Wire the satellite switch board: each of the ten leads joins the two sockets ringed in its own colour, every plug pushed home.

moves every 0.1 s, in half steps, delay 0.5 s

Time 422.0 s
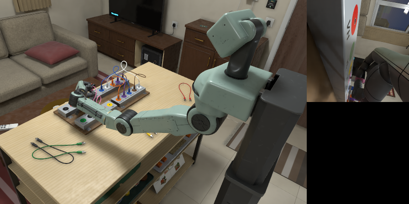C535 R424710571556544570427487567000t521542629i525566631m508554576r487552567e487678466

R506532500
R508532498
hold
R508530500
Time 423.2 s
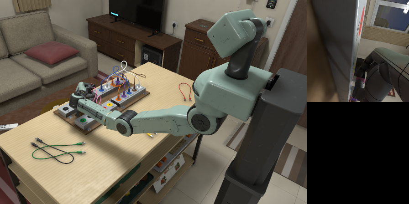C535 R424712571556544570427487567000t519543628i525567632m508554576r487552567e488678466

R502498498t504512495i503487493
R502494498t503508496i502490495
R502492498t501507497i499491495
R502490498t500506497i495492495
R502482500t501505498
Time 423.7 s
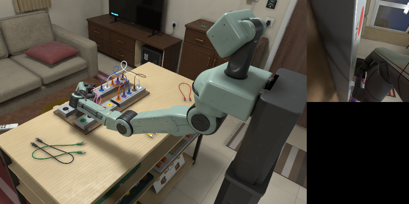C535 R424712571556544570426487566000t520543628i525567632m508554576r487552567e488679465

R502482500i500494497m500499501r500500501
Rt499505498m500499502r500499502
Rt499504498m500499503
Ri501495497m500499503r500499503
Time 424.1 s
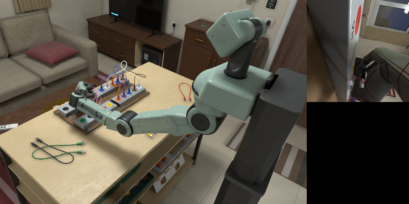C535 R424711571556544570426488567000t522543629i526567632m508555575r487552567e488679465

Rm500499503
R502496500m500500503r500499503
R502498498t499503498i500496498m500500502r500499501
Rt500501500i500499500m500500499r500500499
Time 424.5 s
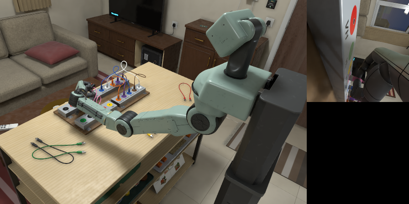C535 R424709571556544570426488567000t523542630i524566632m508554576r487551568e488679465

Rt500499500i500501500
hold
Rt500498500
Ri500501500
Rt500496500i499503500
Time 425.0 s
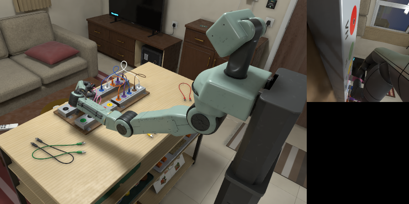C535 R424709571556544570426488567000t523542629i524567632m508553580r487550572e488679465

Rt500496500i499507499m500500503r500499503
Rt499498499i499508498m500500506r500499506
Rt499500500i500503499m500500507r500499506
R498500498t499501500m500500507r500499506
R487496485t500497500i500502500m500500503
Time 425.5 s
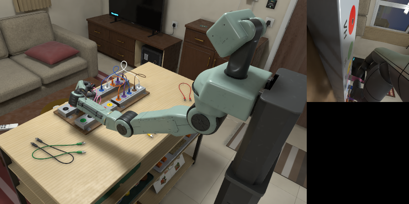C535 R424709570556544570426488567001t523540630i524568632m508553579r487550570e488679465

R474488470m500500503
R462478460r500500501
R455470451t500499500
R451458445
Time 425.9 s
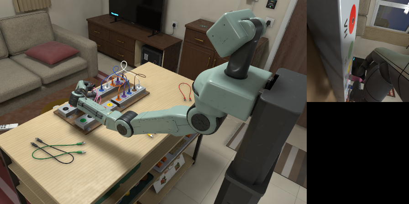C535 R424709570556544570426488567007t523538629i524576631m508552584r487549575e488679465

R453446441
R471434454496506508500
R496426472489512517500
R521414489487516523500
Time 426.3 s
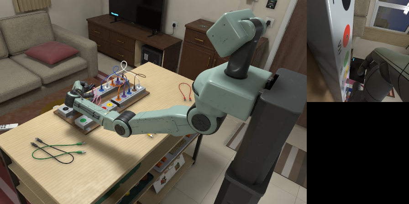C535 R419707565556544570426488566011t523535629i524578631m508552589r487548579e485677463

R538410498485516525500
R554424499483516525500
R566444498483514525500
R578462498483514523500
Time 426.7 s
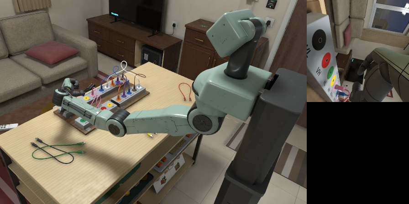C535 R410695553556546569428487568011t523535629i524578631m508552589r487548579e479672458

R590478499483512521500
R600492500483512521500
R608500498481514523500
R610506498481514525500
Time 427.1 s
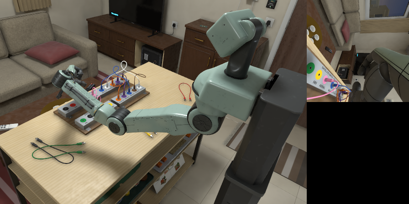C535 R417678551553563557439483577011t523535629i524578631m508552589r487548579e480672460

R612512496481512525500
R610520496481512525500
R606532496480512527500
R600546496478512527500
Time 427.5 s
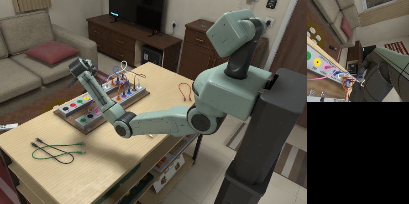C535 R435673549544579543448483584011t523535629i524578631m508552589r487548579e488680464

R594560497478512527500
R586572499478512527500
R574582498480512527500
R562590498482510529500
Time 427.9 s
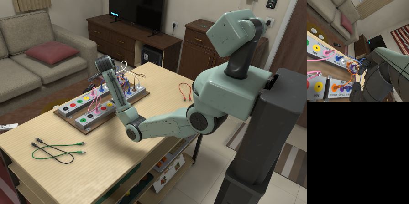C535 R458676548530591529459485590011t523535629i524578631m508552589r487548579e501690469

R552594497484508529500
R544588498488508527500
R532568498497508524500
R520544495501506518500
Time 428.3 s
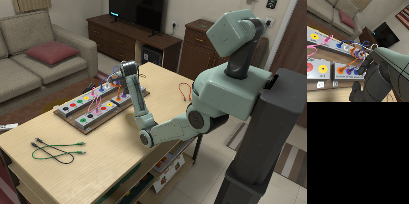C535 R478688546511599512468492595011t523535629i524578631m508552589r487548579e519701470

R508518496
hold
hold
hold
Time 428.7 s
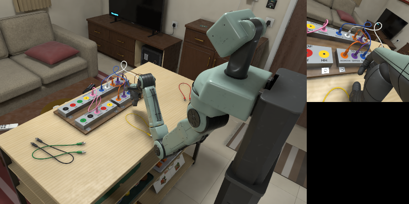C535 R489708545490599501476497597011t523535629i524578631m508552589r487548579e536712462

R492518498
R482538495498498500500
R478546493498496498500
R478542495
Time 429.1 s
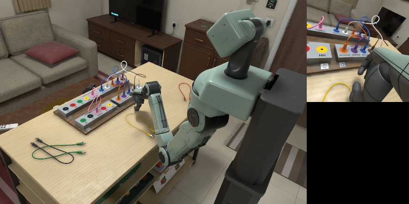C535 R491714545481598501479495598011t523535629i524578631m508552589r487548579e541715456

R486536495
R492526496
R496522498
R500520500
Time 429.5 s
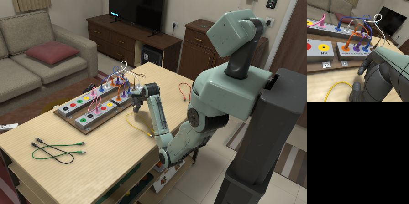C535 R489718544482598501478495598011t523535629i524578631m508552589r487548579e542716454

R500512500
hold
R500510502t499503501i500496500
Rt499504501i500495500
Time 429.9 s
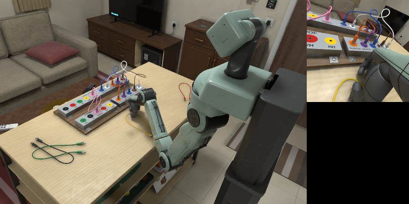C535 R486726543483598500477496597011t523535629i524578631m508552589r487548579e542717451

Ri501495500
Rt500503501i501495500
Ri501495500
Ri500495500
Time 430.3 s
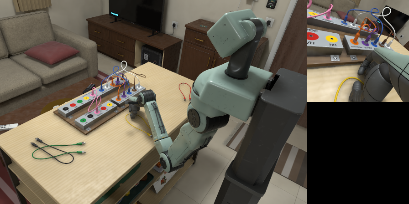C535 R486727543482598500477495597010t523536628i524578631m508552589r487548579e543718450

Rt499502501i500495500
Ri500495500
Rt500503501i501495500
Rt500504501i501496500
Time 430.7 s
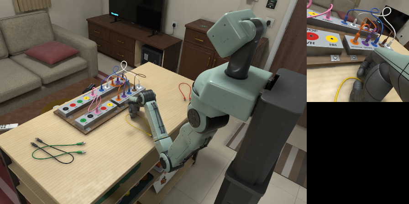C535 R486727543482598500477496597004t522539628i524571631m508552589r487548579e543718450

Ri501495499
Rt500504501i501495499
Ri500497499
Rt500504501
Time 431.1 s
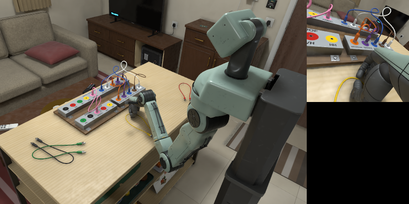C535 R486727543482598501477495597000t522541628i525565631m508552589r487548579e543718450

Rt499500500
Rt500502499i501496497m500500499r500500499
Rt500504498i501494496m500500496r500500496
Rt500506498i501493496
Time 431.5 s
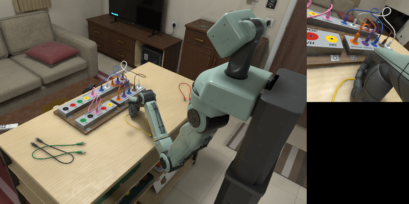C535 R486727543482598501477495597000t523544628i526561631m508552589r487548579e543718450

R500504500m500500496r500500496
R500498500m500500496r500500497
R500488500m500500496r500500497
R502478500m500500496r500501497
R502472500t500505498i501494496m500500496r500501497
R500470500t500503499i501496497m500500496r500501497
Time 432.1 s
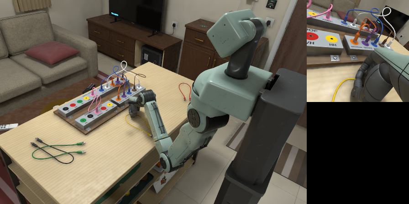C535 R486727543482598501477495597000t523544628i525561631m508552586r487548576e543718450

R500478500t500502499m500501498r500501498
R500490500m500501501r500501500
R500498500m500500502
Rr500500502
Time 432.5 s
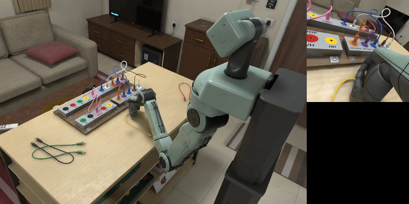C535 R486725543483598500477496597000t522544628i525561631m508553581r487549572e542717451

Rm500500501
Rm500500501
hold
Re502496496
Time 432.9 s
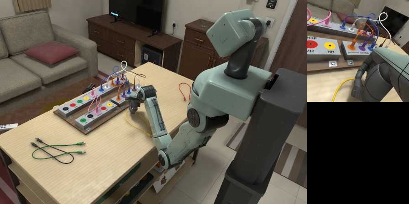C535 R486721543483598501477495597000t522544628i525561631m508553578r487550570e541716453

R500502500
R500502500e504488492
Re507484490
Re507482488
Re507482488
Re507480488
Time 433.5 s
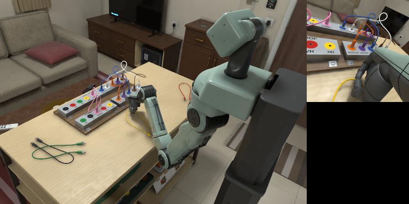C535 R486720543483598500477495597000t522544628i525561631m508553580r487550572e541716453

Re509478486
Re509474486
Re509472484
Re509470484
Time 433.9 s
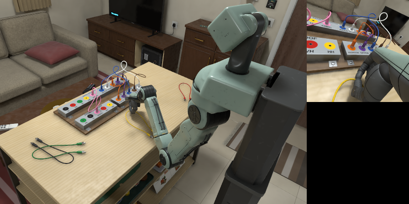C535 R486721543483598500477496597000t522544628i525561631m508553580r487550572e542713451

R500502500e509468484
Re509466484
Re509464484
Re509464486
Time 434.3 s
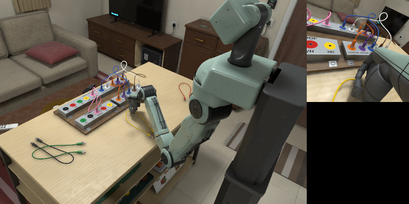C535 R486721543483598500477496597000t522544628i525561631m508553580r487550572e543708449

Re509464486
Re507464486
Re507464488
Re507464490
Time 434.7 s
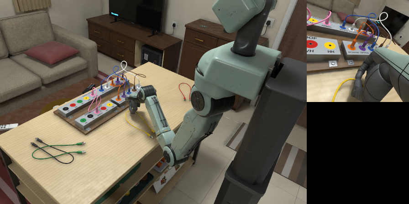C535 R486721543483598500477496597000t522544628i525561631m508553580r487550572e545701445

Re507464490
Re505464490
Re504462492
Re504460492
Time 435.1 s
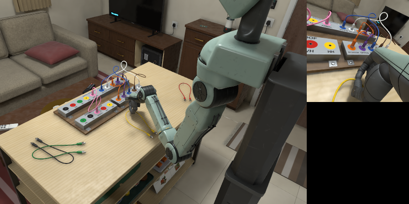C535 R486721543483598500477496597000t522544628i525561631m508553580r487550572e547692443

Re504460494
Re504462494
Re502462494
Re502462496
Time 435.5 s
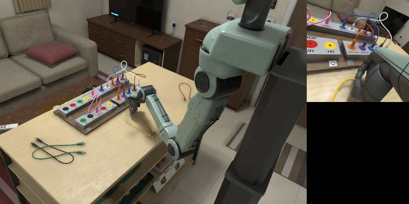C535 R486721543483598500477496597000t522544628i525561631m508553580r487550572e548684441

Re502462496
Re502462498
R500498500e502460498
Re500460500
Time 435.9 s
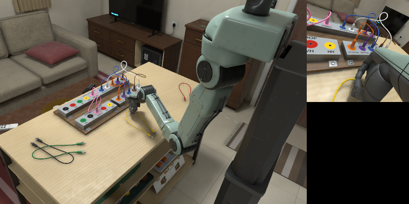C535 R486721543483598500477496597000t522544628i525561631m508553580r487550572e548676440

Re500462500
Re500468500
Re500476500
Re500480500
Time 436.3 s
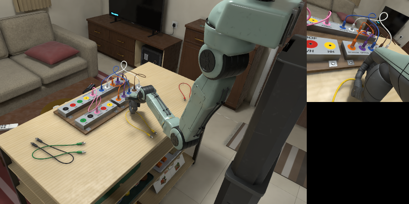C535 R486721543483598500477496597000t522544628i525561631m508553580r487550572e549667439

Re500482500
hold
R500498500e500490500
Re500490500
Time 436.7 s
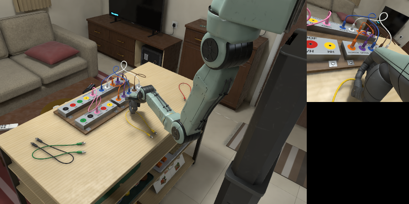C535 R486721543483598500477496597000t522544628i525561631m508553580r487550572e548659439

hold
hold
hold
R504476492500502500500
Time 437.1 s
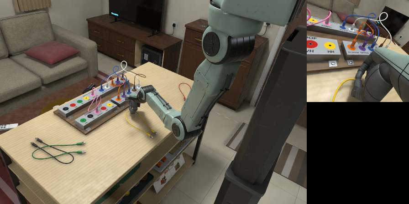C535 R486721543483598500477496597000t522544628i525561631m508553580r487550572e548655440

R511450487500506500500
R517424479498510500500t500503499
R519408475498512498500i501495497r500500499
R522400473498512498500t500504499m500500498r500500498
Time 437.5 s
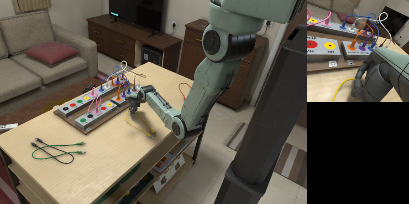C535 R486721543482598500477495597000t522544628i525561631m508553580r487550572e548654440

R522398473500514498500t500505498i501494496m500501497r500501497
R520400471500516498500
R516400469498516498500t501506498i502493496m500501498
R510400465498516498500m500500498r500501499
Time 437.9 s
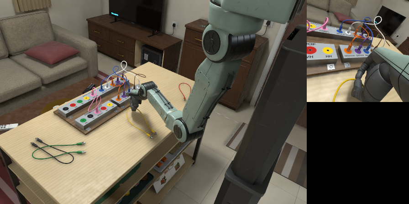C535 R488711540482598501482496598000t522544628i525561631m508553580r487550572e550655436

R500402458500516498500
R485410449498516498500i500493495
R469420440498516500500
R456432433498514502500
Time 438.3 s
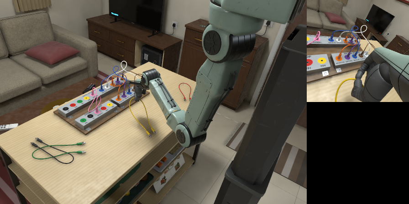C535 R493689534484599504493495600000t522544628i525561631m508554578r487551569e552656431

R446444427496510502500
R440458422496510504500
R436472420496510504500
R433488418494506504500
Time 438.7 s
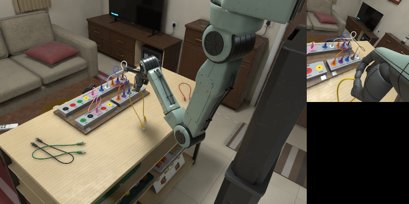C535 R493668525485599506505495600000t523545629i527561631m508554576r487552568e550655432

R432500420494504504500
R442514429494504502500
R453528445494506502500
R479548481496510500500
